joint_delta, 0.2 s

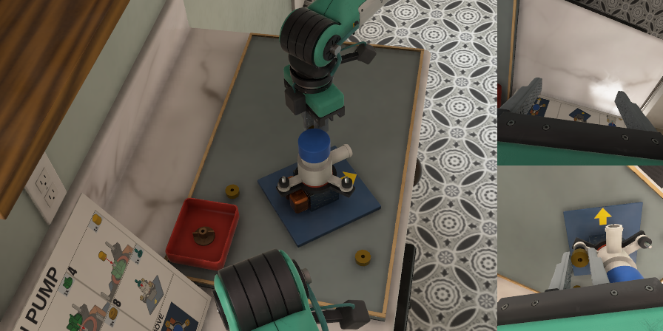R joints 94 55 -94 109 -87 89 -161, 552 -278 124, -1 0 -100, -58 81 1, 25. L joints 91 41 -77 103 -86 103 -117, 574 184 210, 0 0 -100, 0 100 0, 110. Torso joints 688. Base. Camera 495 464 980, 15 -61 -78, -99 -11 -10

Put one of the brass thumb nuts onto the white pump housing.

R497501499501496496511475 B500500500
